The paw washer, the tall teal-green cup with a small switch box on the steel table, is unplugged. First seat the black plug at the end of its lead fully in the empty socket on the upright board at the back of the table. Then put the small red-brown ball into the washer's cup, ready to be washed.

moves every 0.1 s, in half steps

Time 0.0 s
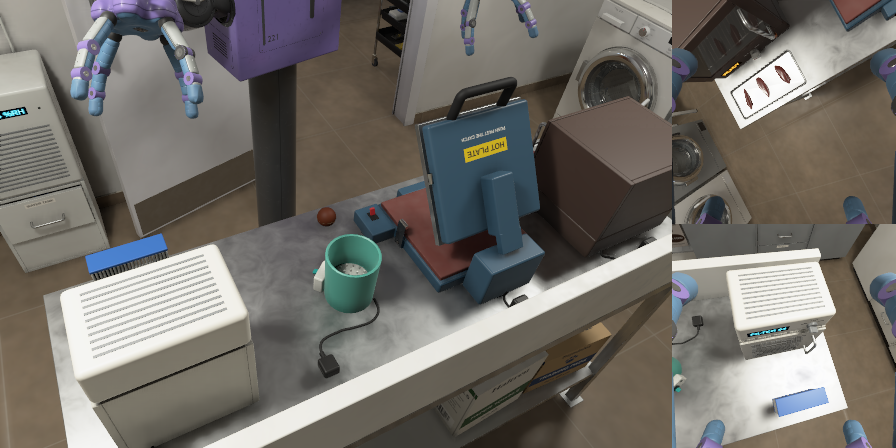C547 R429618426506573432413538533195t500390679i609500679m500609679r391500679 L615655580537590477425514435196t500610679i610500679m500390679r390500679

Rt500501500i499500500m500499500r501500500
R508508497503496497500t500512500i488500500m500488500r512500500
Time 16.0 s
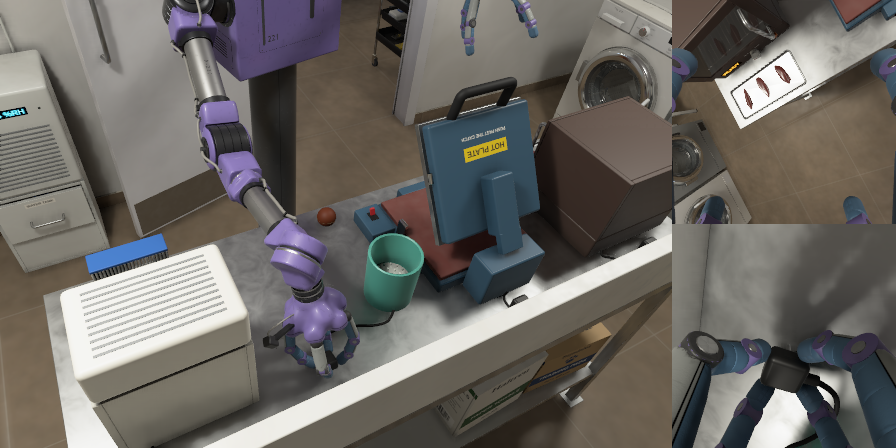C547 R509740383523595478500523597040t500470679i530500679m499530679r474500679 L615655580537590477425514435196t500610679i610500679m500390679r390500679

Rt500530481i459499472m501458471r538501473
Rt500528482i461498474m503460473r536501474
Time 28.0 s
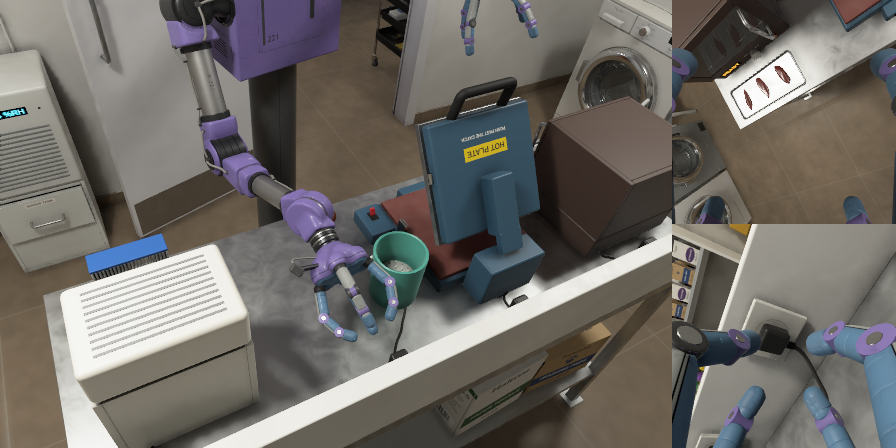C547 R527717393548528417517590541065t500458679i542500679m500542679r459500679 L615655580537590477425514435196t500610679i610500679m500390679r390500679

R454486592522484515500
R461488596519480516500
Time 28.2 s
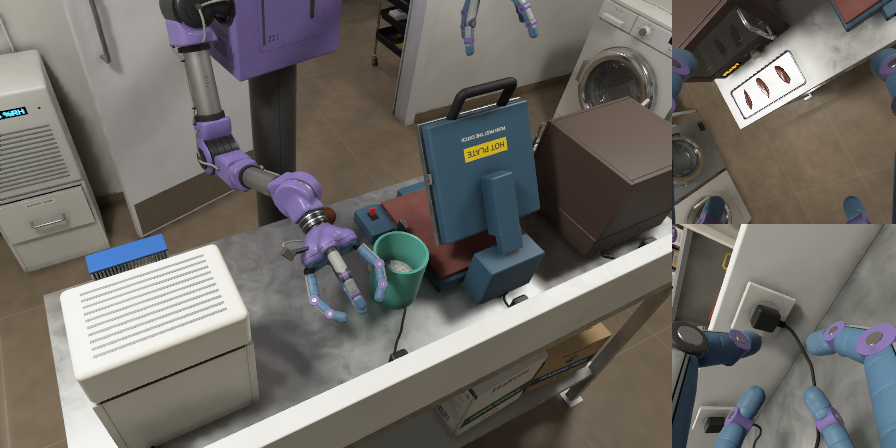C547 R523715403551537423509587548064t500458679i542500679m500542679r459500679 L615655580537590477425514435196t500610679i610500679m500390679r390500679

R465494598519478518500
R465496598519476518500
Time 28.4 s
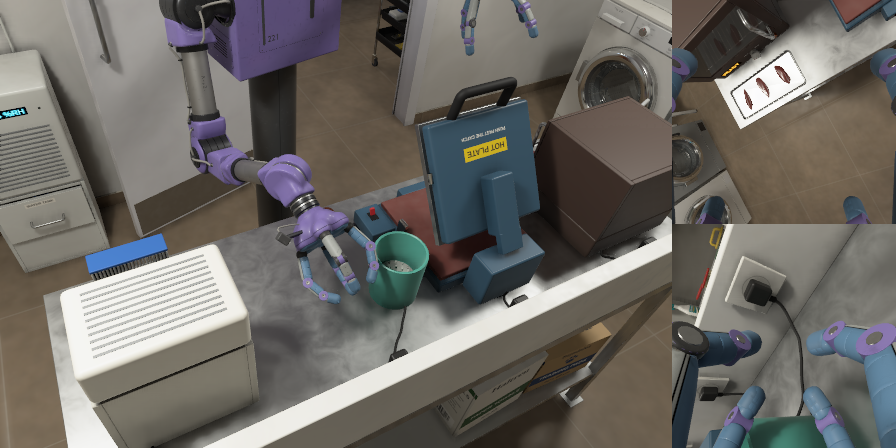C547 R519715414554545429500584554064t500458679i542500679m500542679r459500679 L615655580537590477425514435196t500610679i610500679m500390679r390500679

R465500598516476519500
R467504597516476519500
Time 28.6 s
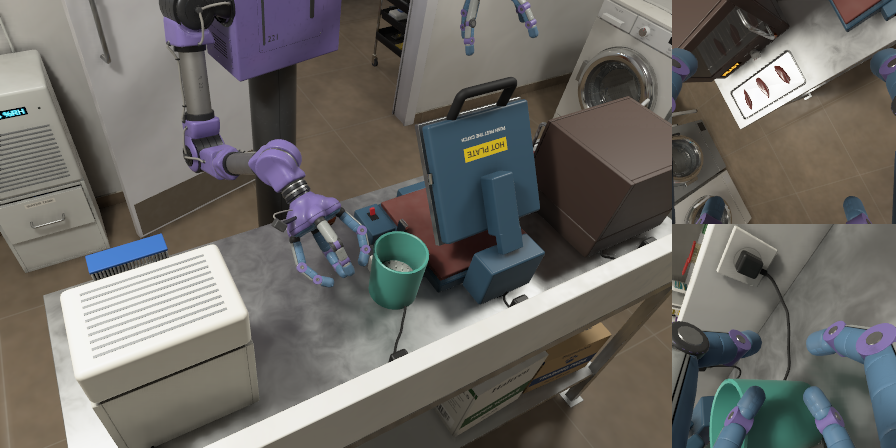C547 R516715425557553437489581558064t500458679i542500679m500542679r459500679 L615654580537590477425514435196t500610679i610500679m500390679r390500679

R467510597518474520500
R467514597520474519500
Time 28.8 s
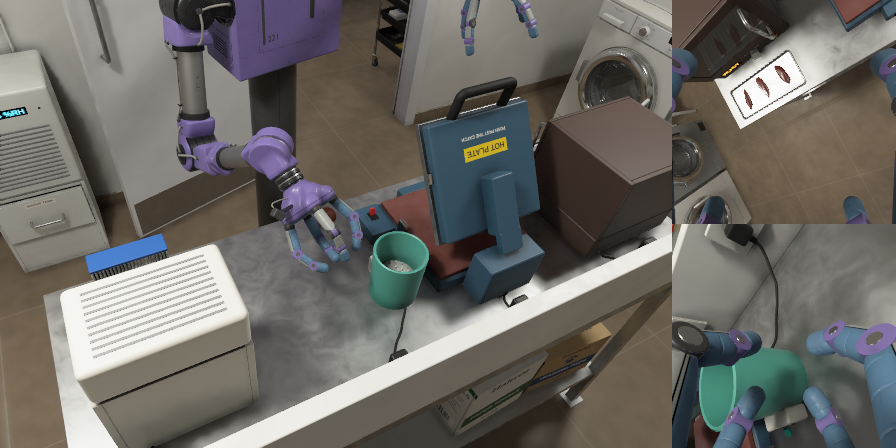C547 R512717436558560445478576561064t500458679i542500679m500542679r459500679 L615655580537590477425514435196t500610679i610500679m500390679r390500679

R467518597520476519500
R467518597520476519500
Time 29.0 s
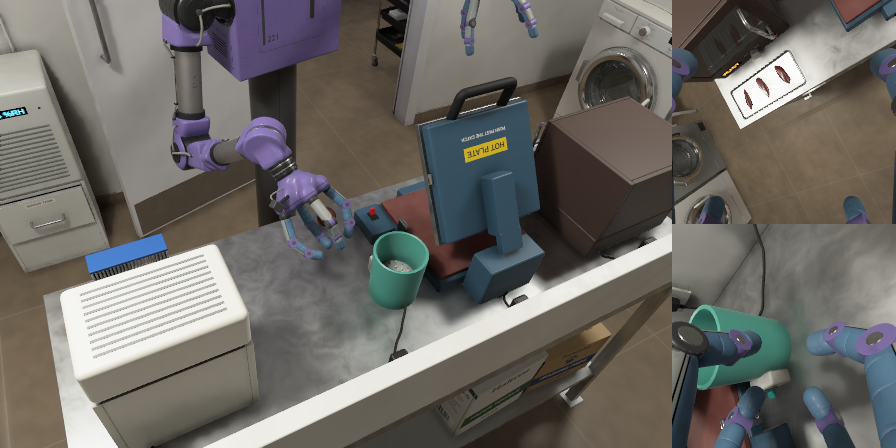C547 R509719447558567454469570564064t500458679i542500679m500542679r459500679 L615655580537590477425514435196t500610679i610500679m500390679r390500679

R470518596520476519500
R472518596520476519500
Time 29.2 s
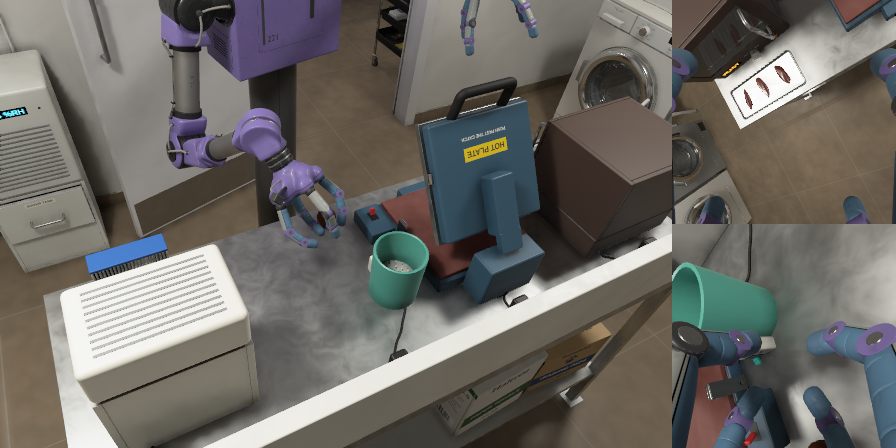C547 R506721457557574464459564565064t500458679i542500679m500542679r459500679 L615654580537590477425514435196t500610679i610500679m500390679r390500679

R474518597519476516500
R471516598519476516500
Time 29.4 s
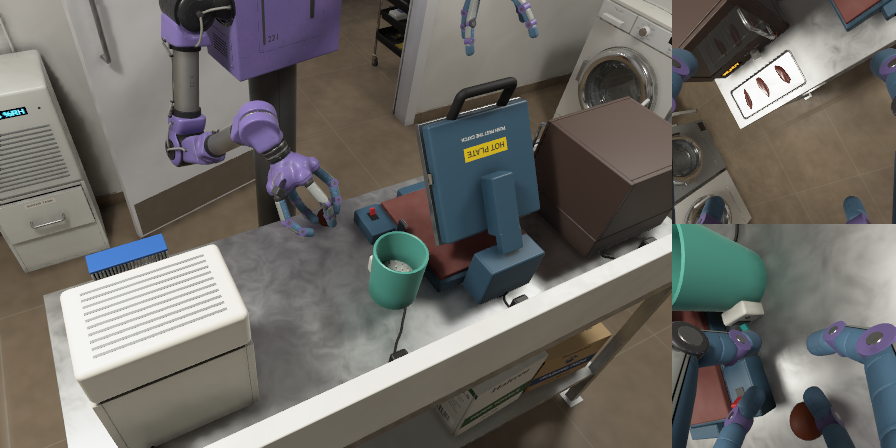C547 R503723468555579473450557565064t500458679i542500679m500542679r459500679 L615655580537590477425514435196t500610679i610500679m500390679r390500679

R471514598517474516500
R475516594516474515500
